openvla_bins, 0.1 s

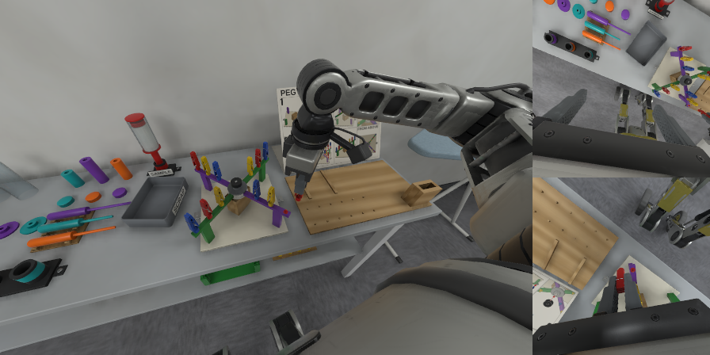R 79 19 402, 0 71 71, -45 63 -63, 11. L -371 -97 169, 0 71 71, 91 -29 29, 110. Base. Head -24 45. Camera 475, 0 -71 -71

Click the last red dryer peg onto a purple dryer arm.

124 135 132 128 132 130 1 128 128 128 128 128 128 255 128 128 128 128 128
